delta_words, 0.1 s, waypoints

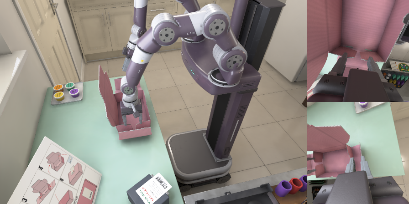R -182 653 990, -41 87 -26, -21 19 96, 20. L -124 747 668, -2 100 -1, 98 2 18, 63. Base. Camera 833, -2 68 73, 100 3 0

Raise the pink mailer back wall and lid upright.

R left 11 down 20 away 34 tipnear 7 ccw 1 tipright 5 open 5 L right 2 down 11 tipright 1 open 2 B500500500
